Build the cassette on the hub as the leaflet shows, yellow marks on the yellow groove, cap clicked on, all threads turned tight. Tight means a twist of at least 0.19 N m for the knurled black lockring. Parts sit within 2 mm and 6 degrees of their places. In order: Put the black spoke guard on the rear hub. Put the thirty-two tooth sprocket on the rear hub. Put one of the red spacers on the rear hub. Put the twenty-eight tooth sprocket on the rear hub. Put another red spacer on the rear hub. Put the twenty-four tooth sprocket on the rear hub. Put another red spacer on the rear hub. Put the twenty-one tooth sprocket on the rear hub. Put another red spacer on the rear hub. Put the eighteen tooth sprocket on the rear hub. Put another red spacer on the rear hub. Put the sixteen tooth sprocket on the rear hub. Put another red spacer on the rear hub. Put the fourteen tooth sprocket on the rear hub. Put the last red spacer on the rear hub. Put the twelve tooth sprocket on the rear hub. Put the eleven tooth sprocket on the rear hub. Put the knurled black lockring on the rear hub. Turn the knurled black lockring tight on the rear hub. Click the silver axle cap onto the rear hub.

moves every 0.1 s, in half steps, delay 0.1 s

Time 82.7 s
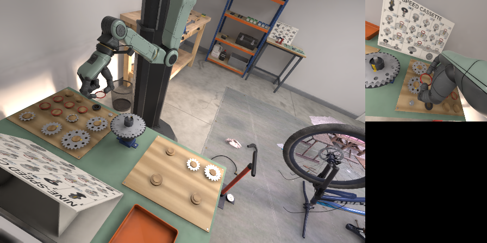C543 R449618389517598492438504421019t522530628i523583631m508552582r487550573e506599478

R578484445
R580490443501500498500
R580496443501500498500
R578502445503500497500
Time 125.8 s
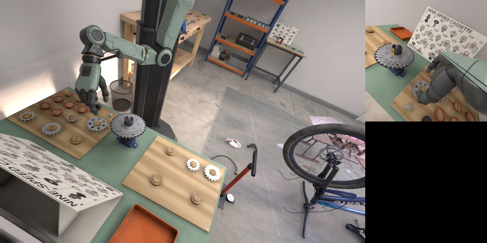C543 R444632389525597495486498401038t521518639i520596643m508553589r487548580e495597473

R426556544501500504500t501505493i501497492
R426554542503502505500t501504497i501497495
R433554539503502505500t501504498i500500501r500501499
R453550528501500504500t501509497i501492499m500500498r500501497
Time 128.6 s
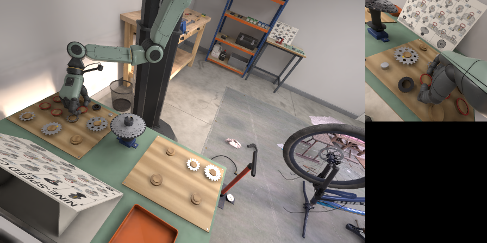C543 R421657401520598495486498401020t522528628i523582630m508553587r487548577e486595472

Rm500500496r500500497
Rr500501497
Rm500500498r500501498
hold
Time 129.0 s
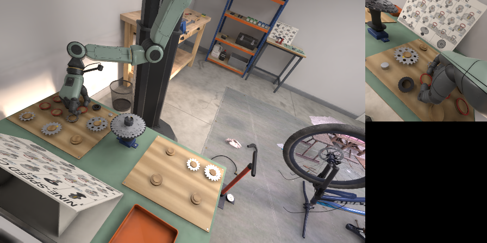C543 R421656401520598495486498401020t522529629i523582630m508553582r487549574e486595472

R500500500
R500490500
R500480500
R502474501
R500472500
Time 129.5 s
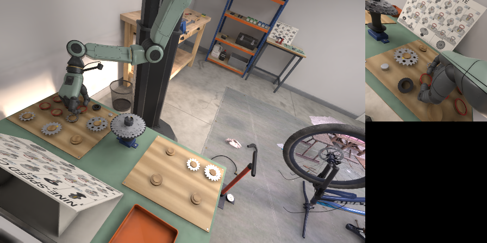C543 R421654402520598495486498401019t522529629i523582630m508553582r487549573e487595472

R500482500
hold
hold
hold
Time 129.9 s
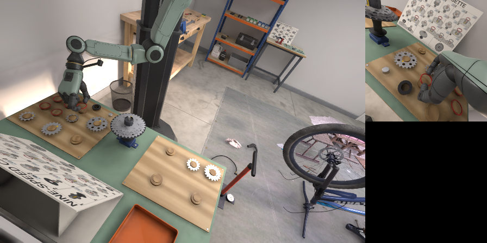C543 R421651402520598495486498401019t522529629i523582630m508553582r487549573e487595472

R512480493502500501500
R530460483
R552450471504500501500
R569448461
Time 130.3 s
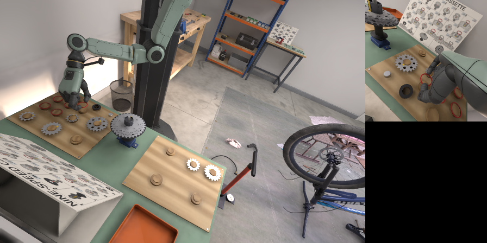C543 R426645399519598496486499401019t522529629i523582630m508553582r487549573e491596472

R577446455504500499500
R579446454504498499500
R577446453504498499500
R579446454504500499500
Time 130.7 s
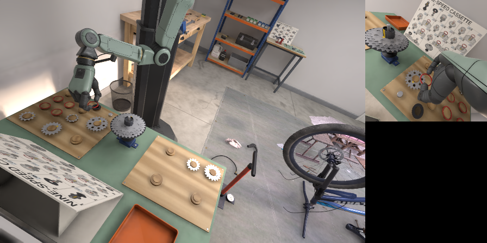C543 R440634391518598500486502401019t522529629i523582630m508553582r487549573e496597472

R579446456
R579446456502500499500
R579446454504498499500
R578450451504498499500
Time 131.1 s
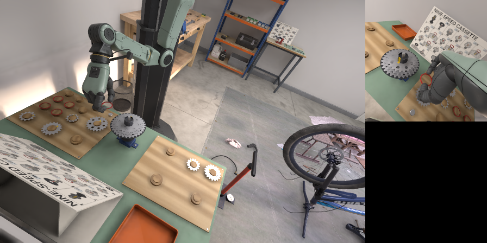C543 R460621379518598503486506401019t522529629i523582630m508553582r487549573e499597468

R580462452504500499500
R579478454
R559504467501500498500
R534530482
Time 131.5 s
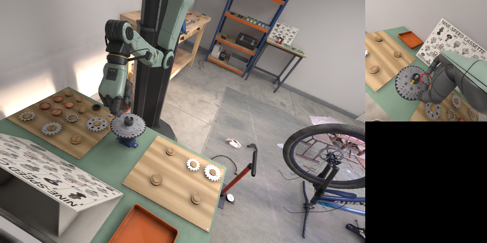C543 R476614370517598506486509401019t522529629i523582630m508553582r487549573e501597464

R512540493501500498500
R500534500
R499518502
R500506500
